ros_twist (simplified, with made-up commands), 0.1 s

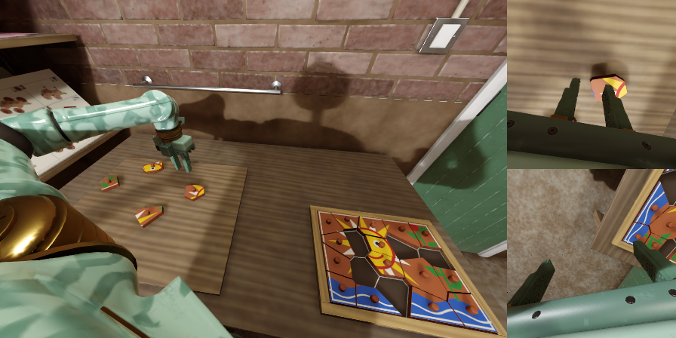R 402 -364 1000, 1 1 -100, 42 91 1, 110. L 380 511 899, 0 -2 -100, 32 -95 2, 32. Base. Head 37 42. Camera 173 50 1287, 59 45 -67, 60 -80 0

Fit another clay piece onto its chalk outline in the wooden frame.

right_twist: {linear: {x: 0.000, y: 0.000, z: 0.000}, angular: {x: 0.00, y: 0.00, z: 0.00}}
right_gripper: {position: 0.110}
left_twist: {linear: {x: -0.046, y: 0.237, z: -0.002}, angular: {x: 0.03, y: 0.00, z: 0.30}}
left_gripper: {position: 0.032}
cmd_vel: {linear: {x: 0.000, y: 0.000}, angular: {z: 0.00}}
head: {pan: 0.00, tilt: 0.00}
